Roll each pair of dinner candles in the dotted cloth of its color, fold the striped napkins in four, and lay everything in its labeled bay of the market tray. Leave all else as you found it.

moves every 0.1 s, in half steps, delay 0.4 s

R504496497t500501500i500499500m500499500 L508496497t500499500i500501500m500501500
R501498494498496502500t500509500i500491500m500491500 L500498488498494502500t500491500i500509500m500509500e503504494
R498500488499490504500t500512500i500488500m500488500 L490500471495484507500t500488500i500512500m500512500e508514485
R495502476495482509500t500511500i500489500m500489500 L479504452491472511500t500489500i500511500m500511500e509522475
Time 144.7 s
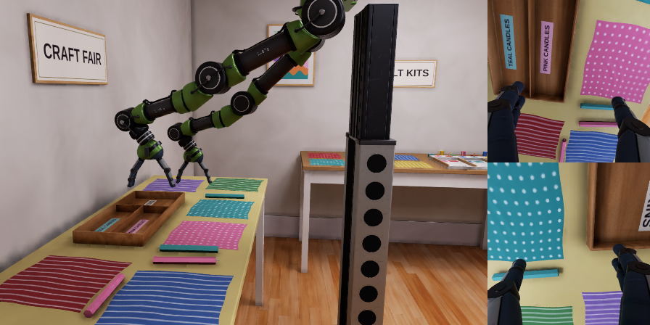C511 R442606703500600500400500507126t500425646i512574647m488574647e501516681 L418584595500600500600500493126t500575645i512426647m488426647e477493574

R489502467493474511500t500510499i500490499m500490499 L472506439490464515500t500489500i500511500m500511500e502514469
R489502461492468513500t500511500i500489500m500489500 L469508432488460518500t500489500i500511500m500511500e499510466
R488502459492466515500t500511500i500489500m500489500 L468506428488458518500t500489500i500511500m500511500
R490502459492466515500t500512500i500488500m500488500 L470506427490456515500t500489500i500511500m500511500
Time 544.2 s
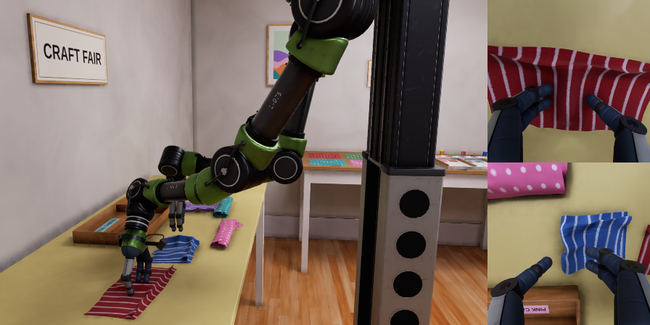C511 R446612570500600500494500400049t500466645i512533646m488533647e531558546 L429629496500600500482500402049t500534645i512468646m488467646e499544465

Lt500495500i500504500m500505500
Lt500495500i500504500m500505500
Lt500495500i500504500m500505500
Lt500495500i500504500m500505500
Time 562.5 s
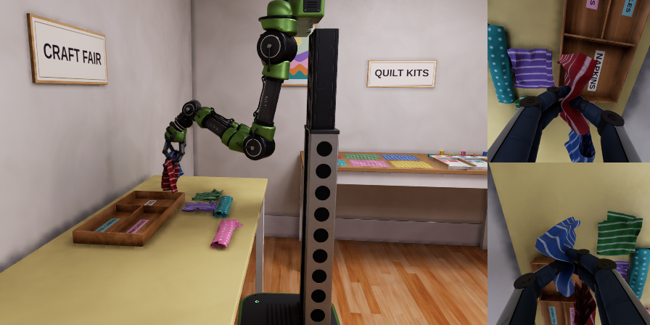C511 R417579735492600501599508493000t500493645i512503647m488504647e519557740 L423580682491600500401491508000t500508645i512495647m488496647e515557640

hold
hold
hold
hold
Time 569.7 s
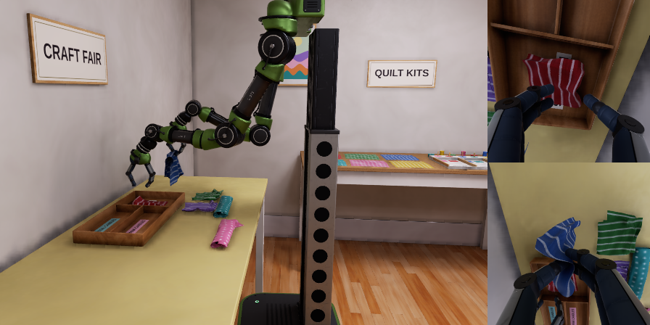C511 R417579735492600501599508493000t500493645i512503647m488504647e519557740 L387604678498600501400498503044t500531645i512470647m488470647e486546647

hold
hold
hold
hold
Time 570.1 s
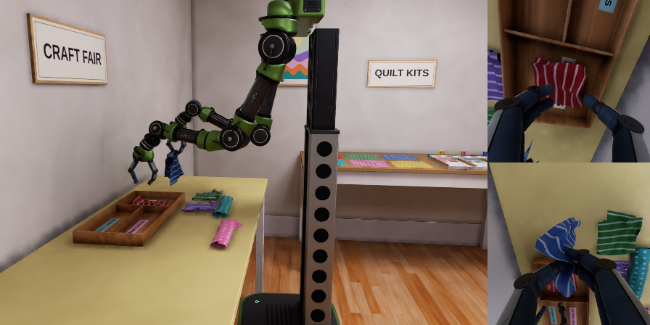C511 R417579735492600501599508493000t500493645i512503647m488504647e519557740 L390600675495600501400495500044t500531645i512470647m488470647e492549645

hold
L511496487502492500500t500499500i500501500m500501500
R502498498 L521494469502484500500
R495498489 L536492447502472500500
R485498478 L546492432502462500500
R471500461 L551490423502458500500
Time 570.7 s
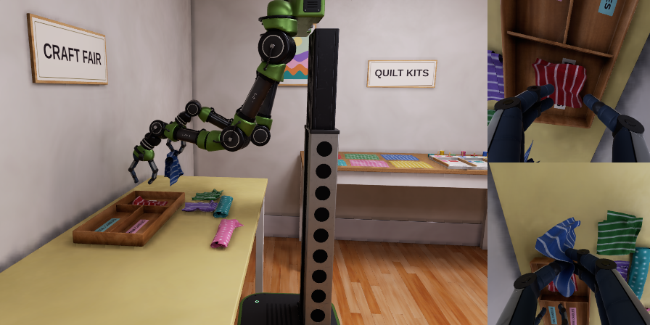C511 R416579735492600501599508493000t500493645i512503647m488504647e519557740 L390600675495600500400495500044t500531645i512470647m488470647e492550645

R462500448 L553490419502456498500
R454500439 L553490419500456498500
R454500437500502500500 L555492419500454498500
R454500439 L557492423500456498500
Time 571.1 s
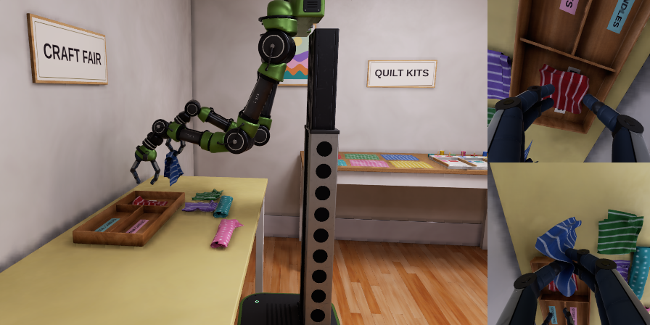C511 R415579733492600501599509493000t500493645i512503647m488504647e518557739 L395599668495600501401495486042t500530645i512471647m488471647e497552642

R454500439 L560494424502456498500
R454500439 L558494431502456498500
R454500439 L557496435500456498500
R454500439498502502500 L557498439500456498500
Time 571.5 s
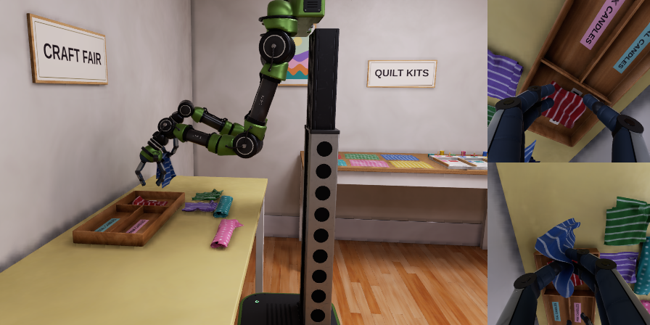C511 R408579724492600501599508493000t500493645i512503647m488504647e510555736 L404597654495600500409496460042t500530645i512471647m488471647e505555638

R454500439 L558502443500456498500
R454500439 L560502445500454498500
R454500439 L562504446500456496500
R454500439 L562504446500456496500
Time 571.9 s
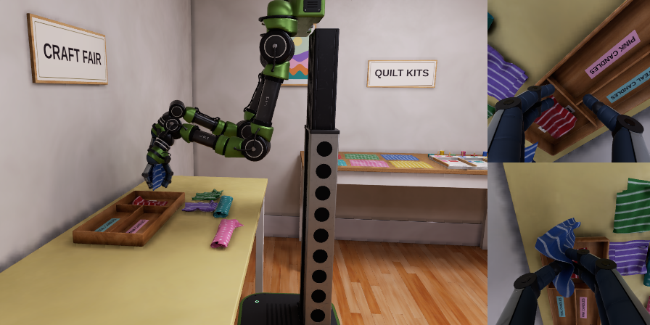C511 R399580713492600501599508492000t500493645i512503647m488504647e501552732 L414597642496600501422497437042t500530645i512471647m488471647e513557635

R454500439 L560504449500456498500
R454500439 L562504448500456498500
R455500441500502500500 L560502449500456498500
R459498444 L559504453500460496500
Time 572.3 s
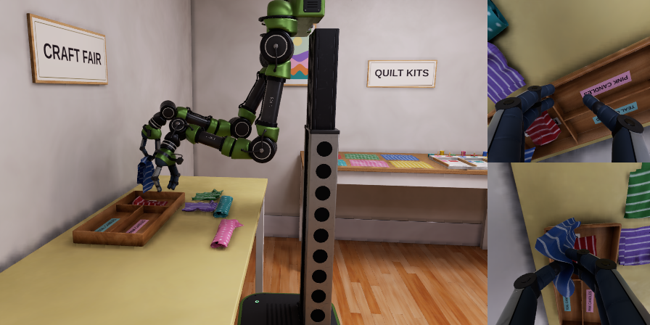C511 R390580701492600501599508491000t500493645i512503647m488504647e491546725 L425597630498600500445499417042t500530645i512471647m488471647e521559632

R464498452 L549502458500464498500
R474498465 L539502469500472498500
R483498478 L526500479500482498500
R493498491 L515498490500490498500
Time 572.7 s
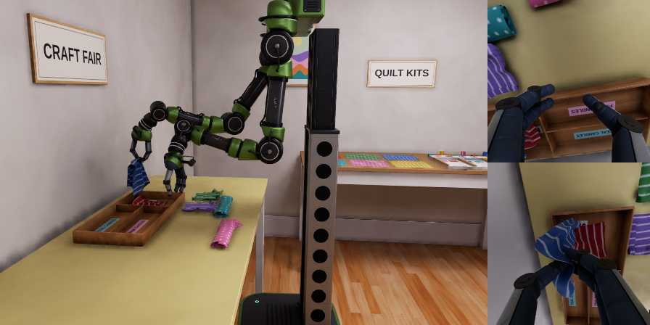C511 R383581691492600501599508491000t500493645i512503647m488504647e484541721 L435598622498600500466500406042t500530645i512471647m488471647e526559631

R498498496
hold
hold
L502500502
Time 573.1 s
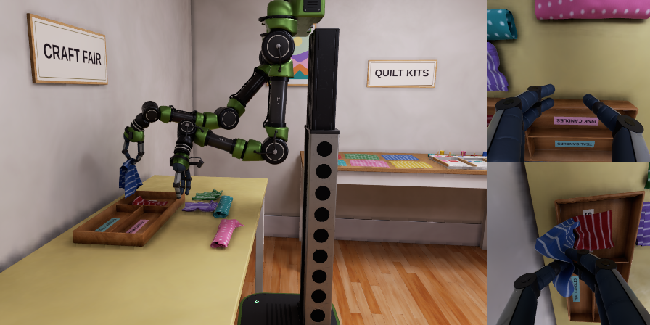C511 R377581684492600501599508490000t500493645i512503647m488504647e479535716 L441599616499600500483500401042t500530645i512471647m488471647e530559631

hold
hold
R502498504
R503498506 L500500504
hold
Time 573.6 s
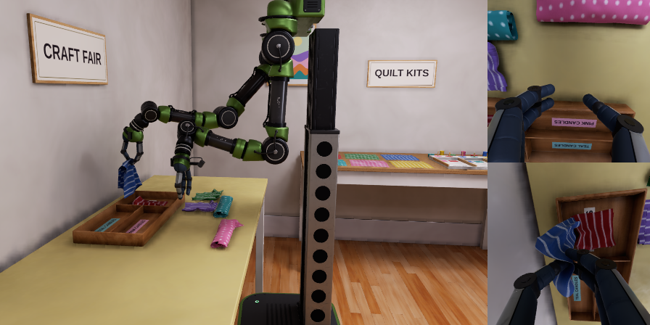C511 R376581684492600501599508490000t500493645i512503647m488504647e478534716 L442599615500600500485500401042t500530645i512471647m488471647e530559631

hold
hold
hold
R504508504
R507520505
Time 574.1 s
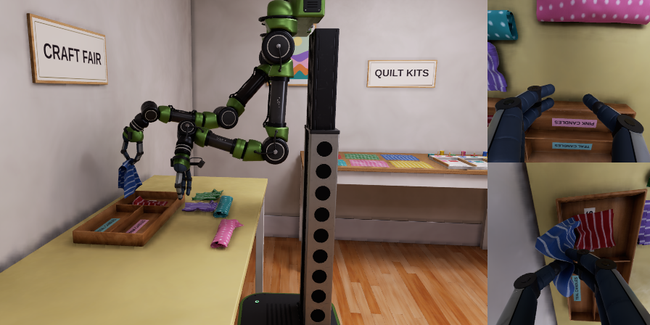C511 R377581684492600501599508490000t500493645i512503647m488504647e478535716 L442599616500600500485500401042t500530645i512471647m488471647e530559631

R509538511
R512548513
R520552512500500502500
R529550507500500504500
R538548501499500506500
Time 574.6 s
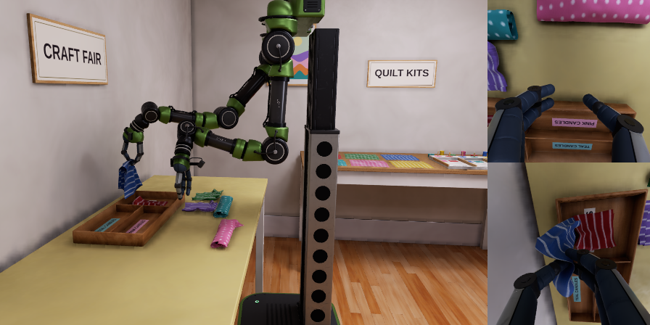C511 R377582684492600501599508490000t500493645i512503647m488504647e478535716 L442599616500600500485500401042t500530645i512471647m488471647e530559631

R544544499499500506500
R546542499501500506500
R548542498501500506500
R548542496501500506500
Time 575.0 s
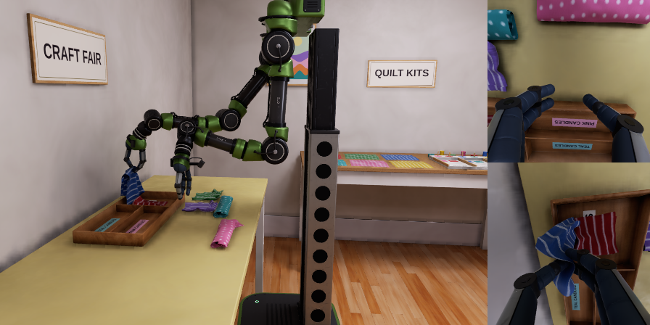C511 R380592686491600501599509490000t500493645i512503647m488504647e484540718 L442599616500600500485500401042t500530645i512471647m488471647e530559631

R548540496501500506500
R548540496501500506500
R550540496501500506500
R550540498
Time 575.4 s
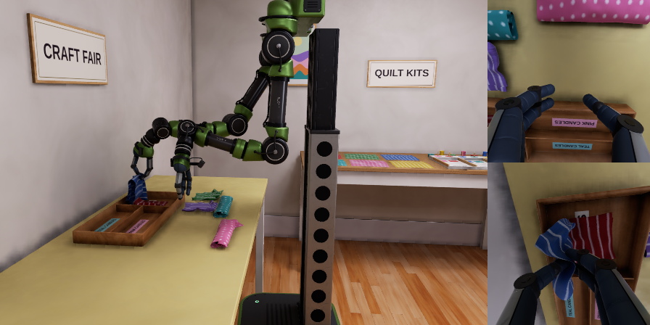C511 R388600685487599501599513490000t500493645i512503647m488504647e492545720 L442599616500600500485500401042t500530645i512471647m488471647e530559631

R550540496498500504500
R548538496499500506500
R550540496501500506500
R550538496501500506500
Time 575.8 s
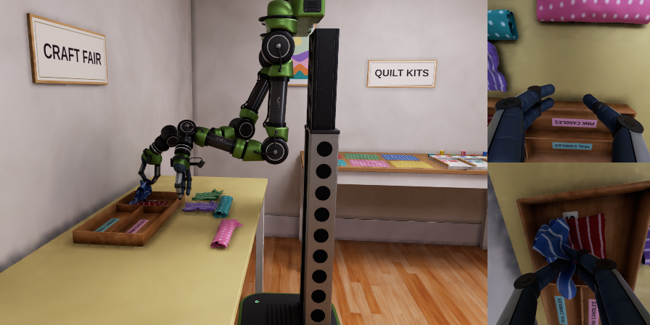C511 R395606685484599502598516490000t500493645i512503647m488504647e498549721 L442599616500600500485500401042t500530645i512471647m488471647e530559631

R552536496
R548530496500500504500
R544526497
R534518498
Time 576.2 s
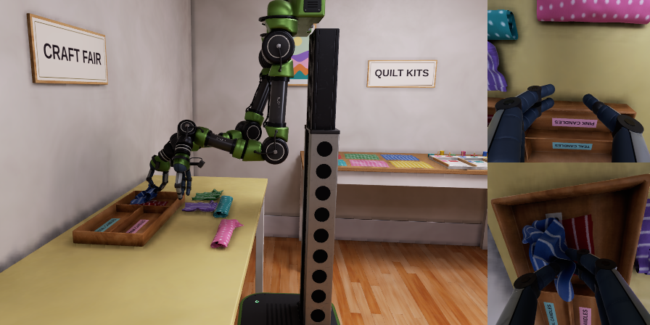C511 R403613684481598501598519490000t500493645i512503647m488504647e506552724 L442599616500600500485500401042t500530645i512471647m488471647e530559631

R522512499498500502500
R512506501
hold
hold
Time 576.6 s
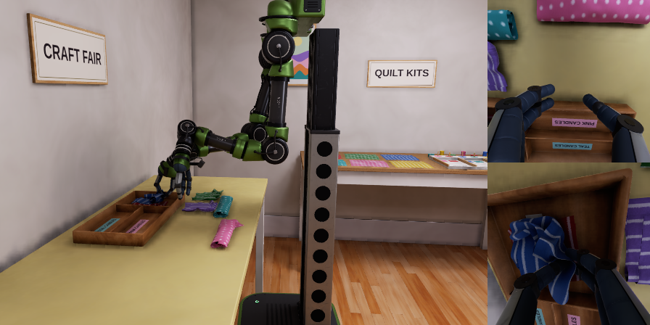C511 R411619683478598502597522490000t500493645i512503647m488504647e513555726 L442599616500600500485500401042t500530645i512471647m488471647e530559631

hold
R504498500
Rt500510494i500493495m500492495
R504494502500502498500t500495499i500508499m500507499
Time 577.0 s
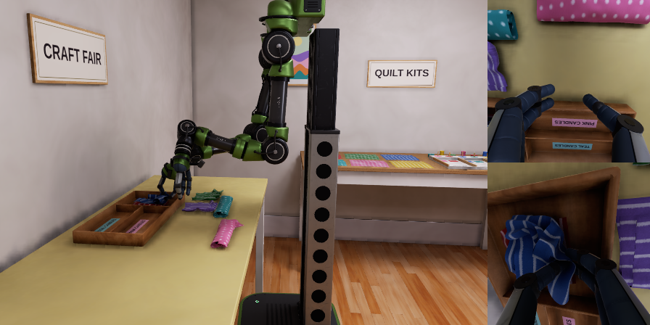C511 R414621683478597501597523490000t500493645i512503647m488504647e515556727 L442599616500600500485500401042t500530645i512471647m488471647e530559631

R504492504500504496500t500481501i500522500m500522500
R505486505499506494500t500477501i500524500m500523500
R507482505499506492500t500481501i500520500m500520500
R509480505499506490500t500491500i500510500
R511480505499506488500
R511478505499506488500
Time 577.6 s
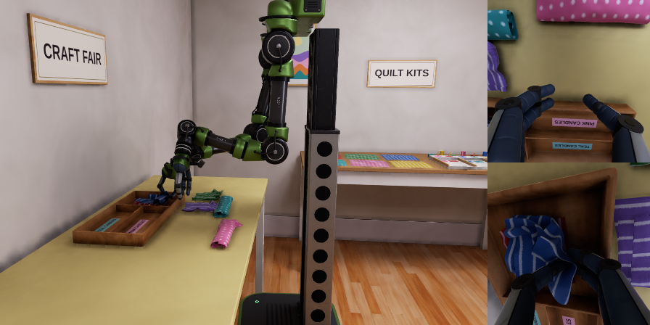C511 R414620683479598501597521489014t500483645i512515646m488514647e515555727 L442599616500600500485500401042t500530645i512471647m488471647e530559631

R509478505499504490500
R507478505499502490500
R505478505499502492500
R503476506499500492500
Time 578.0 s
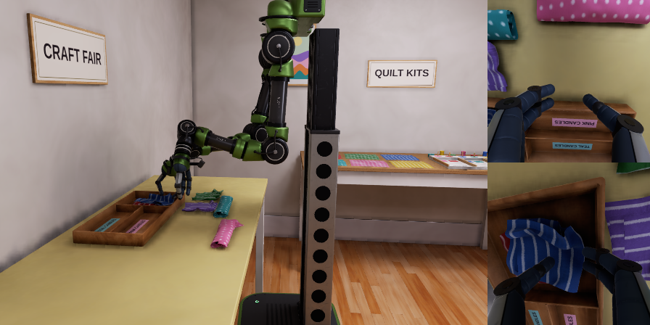C511 R416617684485599501598515485041t500470645i512529646m488529646e514555727 L442599616500600500485500401042t500530645i512471647m488471647e530559631

R503476506499500494500
R502478504499500494500
R500480502500500496500
R500486502500500496500
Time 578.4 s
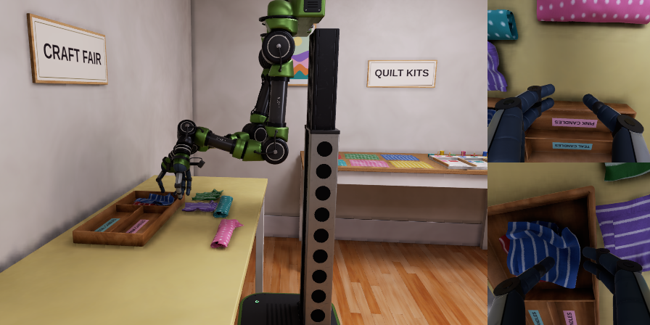C511 R417614684490600501598510483042t500470645i512529646m488529646e513555726 L442599616500600500485500401042t500530645i512471647m488471647e530559631

R500490502
R502494502
hold
hold
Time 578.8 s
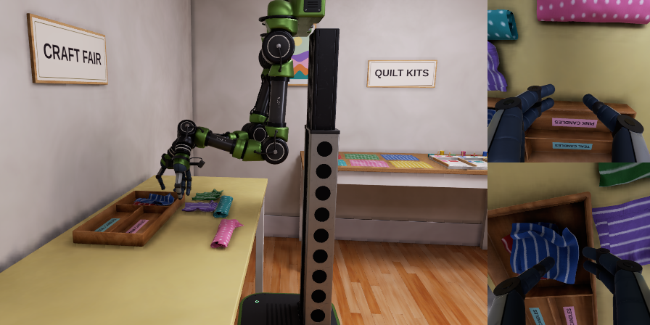C511 R417610685494600500598506483042t500470645i512529646m488529646e512555726 L442599616500600500485500401042t500530645i512471647m488471647e530559631

hold
R508492517500506500500t500495500i500505500m500504500 Lt500504500i500496500m500496500
R516486536500514498500m500505500 Lt500505500i500495500m500495500
R525478561500526496500
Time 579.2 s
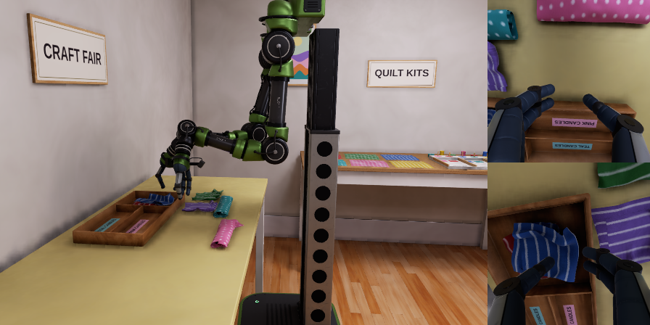C511 R417609685495600500598505483042t500470645i512529646m488529646e511555726 L442599616500600500485500401042t500530645i512471647m488471647e530559631

R534472581500532496500
R539470592500538496500
R542470596500538496500
R544472596499540494500
R543476594499540494500 L502500504
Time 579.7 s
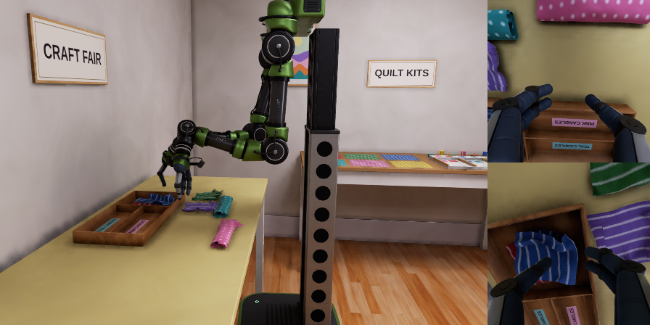C511 R419607690496600500597504476050t500466645i512533646m488533646e514555728 L442599616500600500485500401050t500534645i512467646m488467647e530559631

R542482586500540496500 L506504513
R541488576500542498500 L508508529502498500500
R542494567500542500500 L512516551504496500500
R542496566502544500500 L516522569506494499500
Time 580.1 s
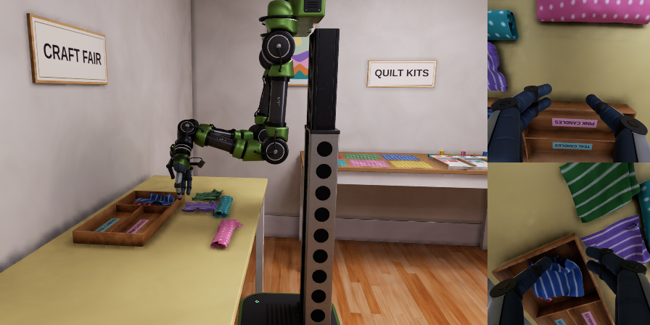C511 R425602706498600500589502455051t500465645i512533646m488534646e520557734 L442599616500600500485500401052t500535645i512466646m488466647e530559631

R542500564502542500500 L517526579506494499500
R544500563502542500500 L518526582508494499500
R544502563500542500500 L518526582508494499500
R546502563500544500500 L518526582508494499500
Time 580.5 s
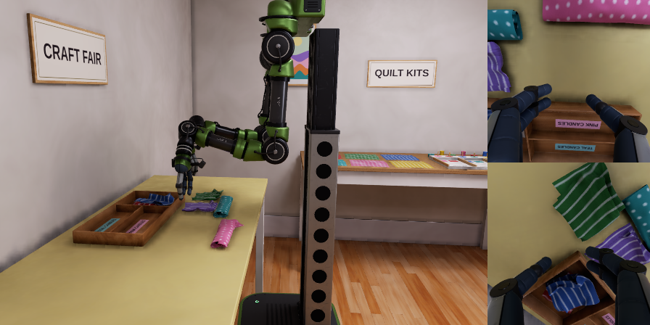C511 R433600721500600499573500432051t500465645i512533646m488534646e528559738 L443601622500600501487501401052t500535645i512466646m488466647e531559631

R544504563500544498500 L518526582508494499500
R546504563502542498500 L518526582508494499500
R544502563502542500500 L518530580508492499500
R544502561502542500500 L517534579508492499500
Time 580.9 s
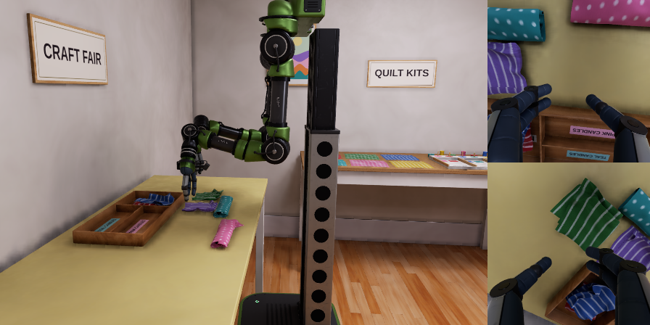C511 R441600732499600500553500415051t500465645i512533646m488534646e533559740 L446606636501600505490505401052t500535645i512466646m488466647e531559631

R541502558500540500500 L515540577
R536502550500534500500 L512544571506496499500
R529502539500526500500 L509546561
R519500526502518500500 L508546551
